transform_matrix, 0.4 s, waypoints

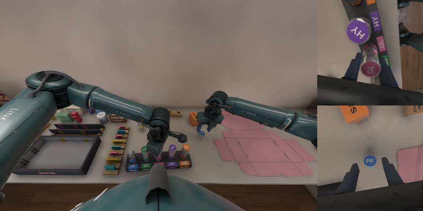R 460 -247 926, 0 0 -100, 6 -100 0, 48. L 332 0 949, 1 2 -100, -90 44 1, 34. Base. Head 0 41. Camera 113 0 1407, 75 0 -66, 0 -100 0
right matrix: 0.998 0.057 0.004 0.460 0.057 -0.998 0.001 -0.247 0.004 -0.001 -1.000 0.926; gripper: 0.048
left matrix: -0.443 -0.897 0.005 0.332 -0.896 0.443 0.022 0.000 -0.022 0.005 -1.000 0.949; gripper: 0.034
base: 0.000 0.000 0.000
head: -0.001 0.722

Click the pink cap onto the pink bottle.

left matrix: -0.437 -0.899 0.001 0.332 -0.899 0.437 0.009 0.001 -0.008 0.003 -1.000 0.937; gripper: 0.024
